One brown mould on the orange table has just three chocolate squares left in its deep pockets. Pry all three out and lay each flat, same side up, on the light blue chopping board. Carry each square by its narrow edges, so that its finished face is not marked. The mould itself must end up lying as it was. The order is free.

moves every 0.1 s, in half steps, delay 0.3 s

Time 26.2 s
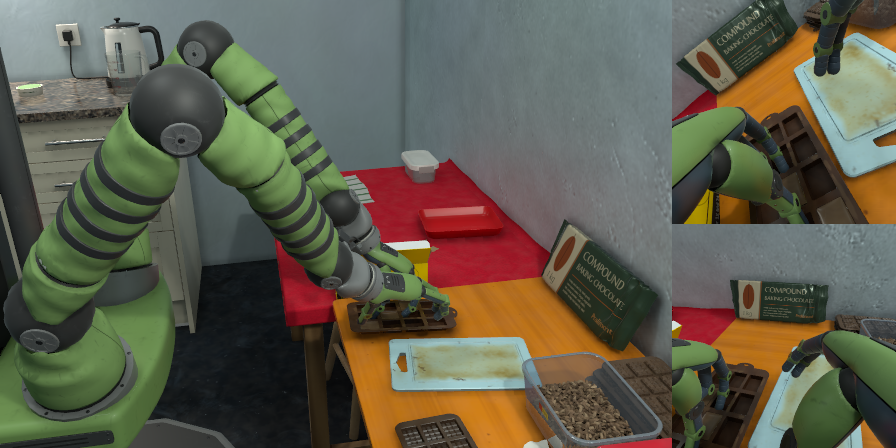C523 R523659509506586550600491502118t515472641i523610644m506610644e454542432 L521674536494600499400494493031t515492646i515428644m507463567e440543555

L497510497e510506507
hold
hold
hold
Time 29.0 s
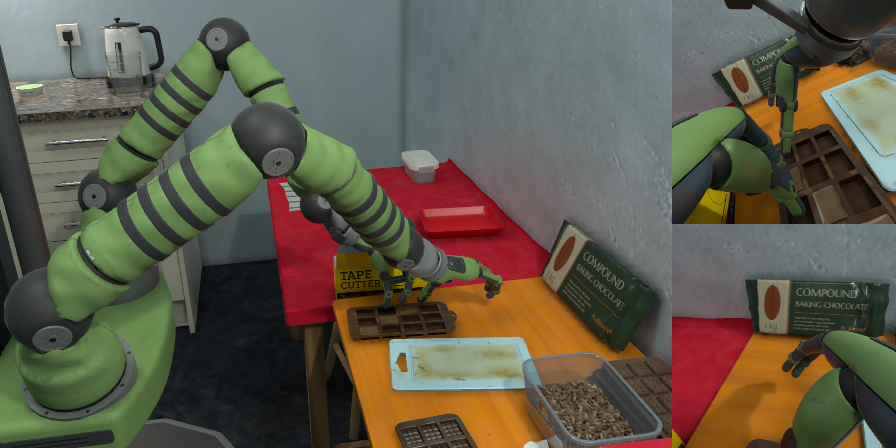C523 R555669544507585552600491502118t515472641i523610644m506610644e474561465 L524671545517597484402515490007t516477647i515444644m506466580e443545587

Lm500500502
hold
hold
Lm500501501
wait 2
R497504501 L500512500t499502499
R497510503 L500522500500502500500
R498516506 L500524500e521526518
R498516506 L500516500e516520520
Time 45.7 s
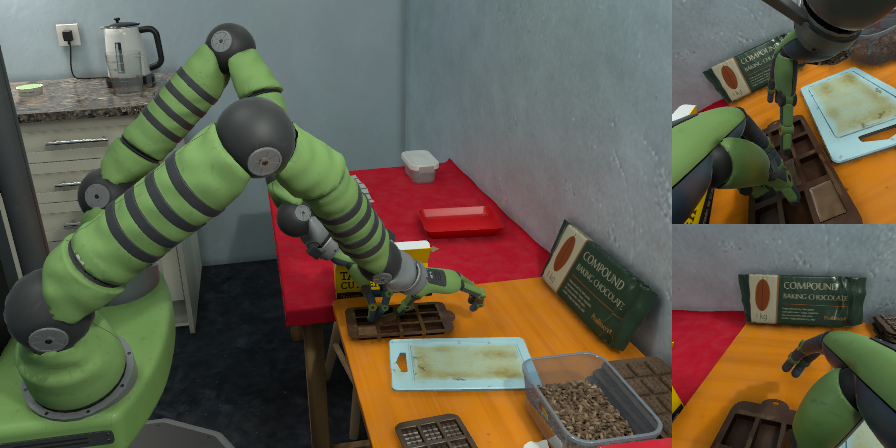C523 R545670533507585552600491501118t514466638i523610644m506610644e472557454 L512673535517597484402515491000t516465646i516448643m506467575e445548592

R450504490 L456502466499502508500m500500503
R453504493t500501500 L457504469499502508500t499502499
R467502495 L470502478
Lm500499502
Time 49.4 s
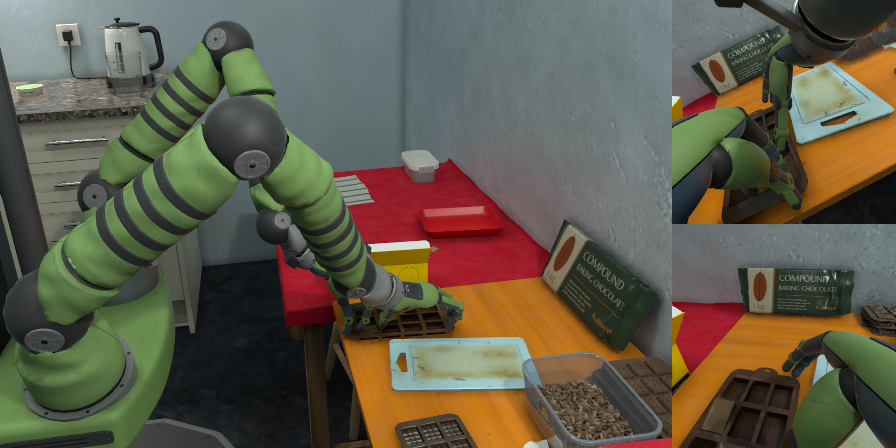C523 R533673527507585552600491501118t515473641i523610644m506610644e470555447 L501675526512598483401510492000t517466646i515441644m506465581e444547586

Lt499491500m501500496
hold
Lt499490499m500500496
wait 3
Lm500500496
hold
hold
Lm500500496
hold
hold
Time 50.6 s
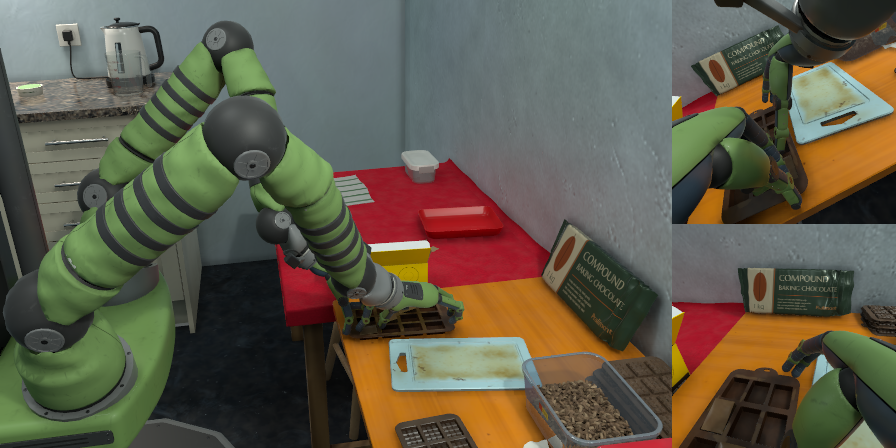C523 R533673527507585552600491501118t515473641i523610644m506610644e470555447 L501675526511598483401510492000t517467646i515442644m506465575e444547586

Lm501500496
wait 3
Lm500500496
hold
hold
R499502502
R501506503 L499504502m501499497
R501506503
hold
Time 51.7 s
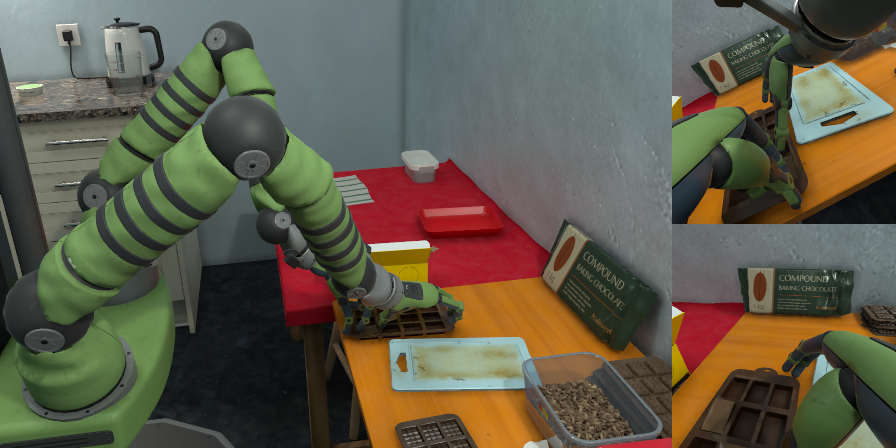C523 R533673527507585552600491501118t515473641i523610644m506610644e470555447 L501675526511598483401510492000t517467646i515442644m506465570e444547586

hold
Rt500501501
hold
Rt500499500
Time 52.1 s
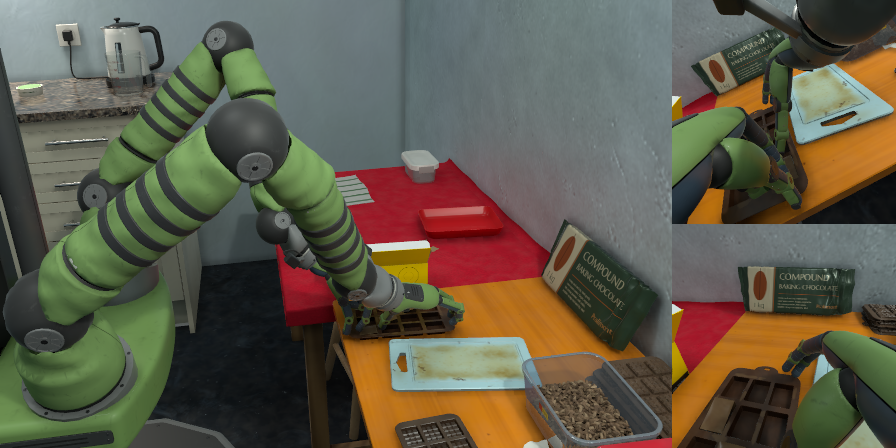C523 R534674527507585552600491502118t515473641i523610644m506610644e471556447 L501675526512598483401510492000t517467646i515442644m507465569e444547586

Rt500499500
hold
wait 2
R497500501500500496500
R494500499501502494500t500497499
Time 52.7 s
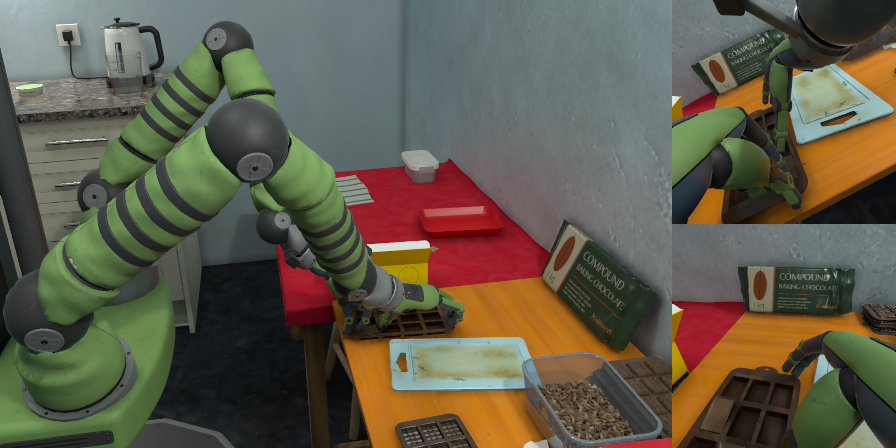C523 R534674527507585552600491502118t515474641i523610644m506610644e471556447 L501675526512598483401510492000t517467646i515442644m507465569e444547586

R492500499
R489502500
R489502500499502497500t499498499
R489502500
hold
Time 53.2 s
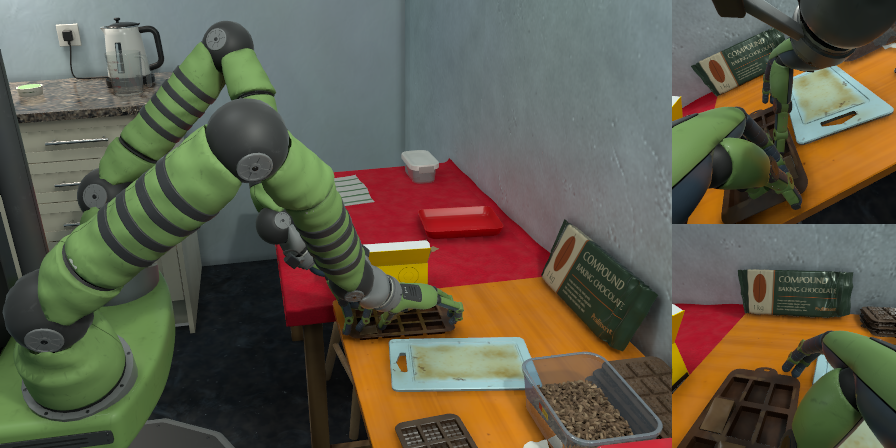C523 R533674527509585552599489501118t516473641i523610644m506610644e471556447 L501675526512598483401510492000t517467646i515442644m507465569e445547586

R493500501t498497499
R493498501
R493496501t498496498 L498502499
R493496501
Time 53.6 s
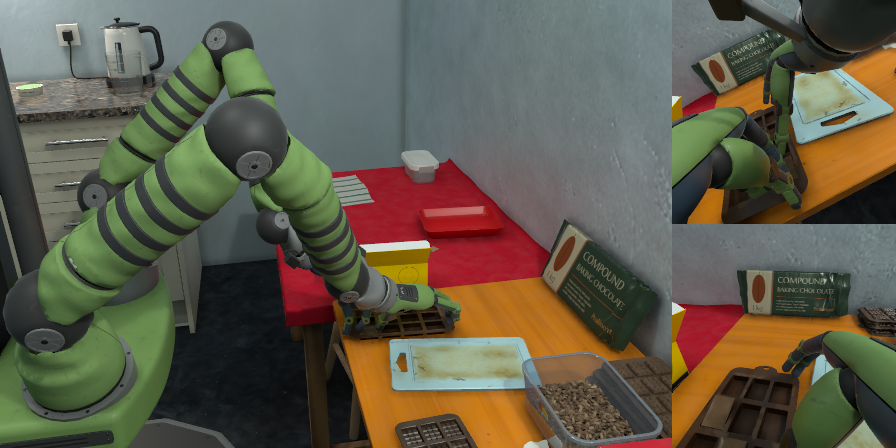C523 R532674527510585552599488500118t516474641i523610644m506610644e470556447 L501675526512598483401510492000t517467646i515442644m507465569e445547586

R491494501t499494497 L499500502
R492494499 L499500502
R492492499t499492497 L499498502
R494490499
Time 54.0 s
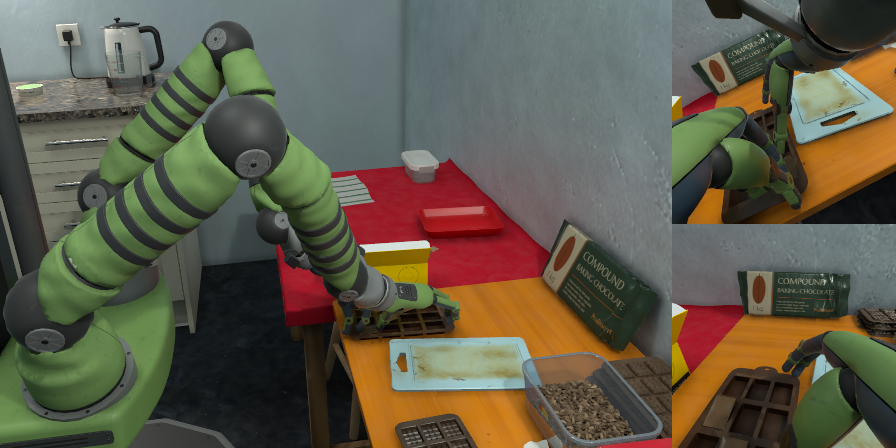C523 R532673527511585552599488500118t515475642i523610644m506610644e470555447 L501675526512598483401510492000t517467646i515442644m507465569e444547586

R493488501t499491496 L500496500
R494490499t499491496
R492492499t499491496
L502496501
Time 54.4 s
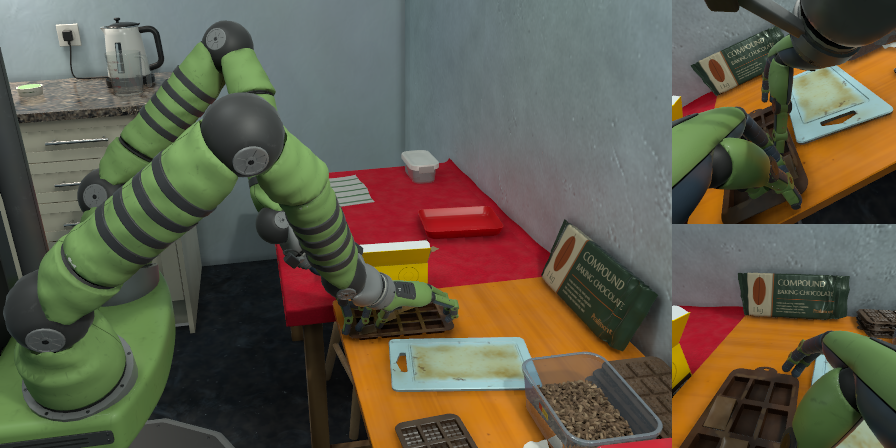C523 R531672527511585552599487500118t515475642i523610644m506610644e469554447 L500675526511598483401510492000t517467646i515442644m507465569e444547586

hold
hold
Lt499495500i500499501m500499498
Lt499493500i500500501m500500499
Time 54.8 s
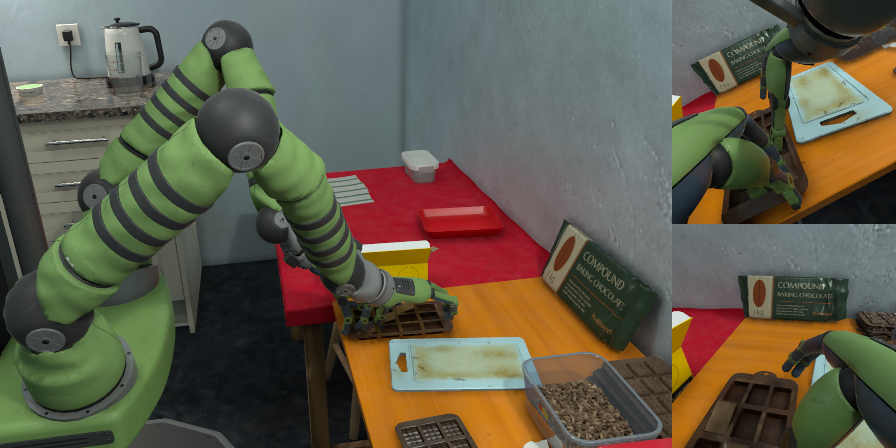C523 R531670527511585552599488499118t516473641i523610644m506610644e468553447 L500675526511598483401510492000t517467646i515442644m507465569e444546586

Rt498491496 Lt499492499i500501500m500500501
Lt499490499i500503499m501500500
Lt499489499i500504499m500500499
Lt499488499i500505498m500500498
Rt498492496 Lt499495499i500500501m500499496
R495500502500498500500t499495497 Lt499497500i500499501m500500499
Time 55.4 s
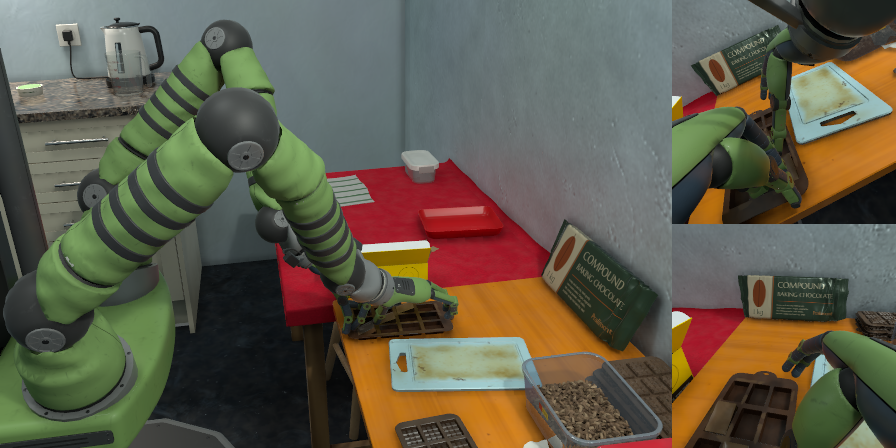C523 R531670527511585552599488499118t516473641i523610644m506610644e468553447 L500674526511598483401510492000t517465646i516450642m507465570e444546586

R497500501 Lt498499500i499500502m500502512
R500504500t499496498 Li499503501
R500504500 Li500505500
Li500507499
